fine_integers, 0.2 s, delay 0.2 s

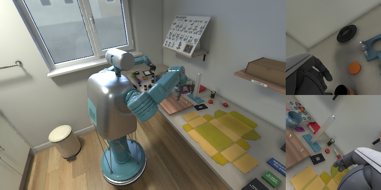R 382 -385 1042, 0 0 -100, 100 0 0, 96, tips 15 -12 123, 21 106 124, 4 106 125. L 758 367 826, 0 0 -100, -96 -27 0, 23, tips 16 -20 107, 17 -74 108, 7 -44 74. Base. Camera -210 -804 1541, 46 69 -57, 79 -60 -9
38181,-38516,104189,22216,22210,-10,9600,1505,-1202,12308,2121,10563,12425,405,10632,12533,75773,36678,82568,25004,-18970,19,2323,1639,-2041,10679,1668,-7354,10817,656,-4374,7384,0,0,0

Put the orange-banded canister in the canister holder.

38166,-38495,104204,22215,22215,-1,9600,1500,-1198,12309,2123,10560,12426,403,10630,12534,75815,36767,82412,25027,-18973,50,2314,1633,-2089,10677,1673,-7299,10812,658,-4375,7396,30,15,-2
